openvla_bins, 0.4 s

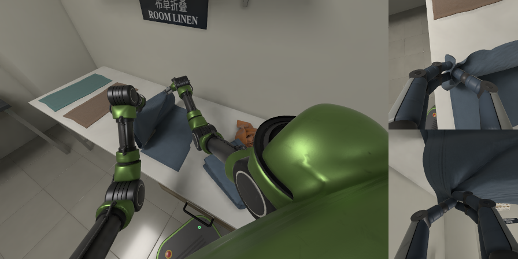R -187 -272 959, -68 13 72, -47 68 -56, 0, tips 0 -3 140, 12 7 144, -12 9 145. L -325 -85 699, -55 28 79, 66 -43 61, 0, tips 0 7 141, 12 -9 145, -12 -8 144. Base. Head -35 50. Camera 1549, 0 -64 -77

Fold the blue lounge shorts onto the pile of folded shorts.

128 128 128 128 128 128 0 128 128 128 128 128 128 128 128 128 128 128 128 128 128 128 1 128 128 128 128 128 128 128 128 128 128 128 128 128 128
